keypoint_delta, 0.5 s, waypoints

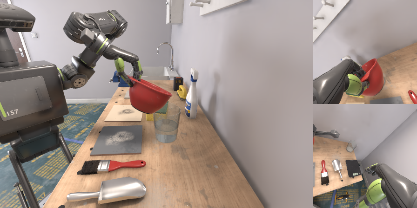R -369 15 331, 0 100 0, 72 0 -69, 96, tips 15 -12 123, 21 106 124, 4 106 125, -13 107 122, -28 104 102. L -81 158 515, 19 98 3, -93 19 -32, 0, tips 15 -40 124, 19 -57 125, 4 -52 124, -12 -54 121, -27 -63 109. Camera 441, 0 42 91, 100 0 0

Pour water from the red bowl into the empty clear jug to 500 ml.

R500500500499500500499500500 L499499500502501500502500500t502475489i501519493m500505498r500503499l500500500
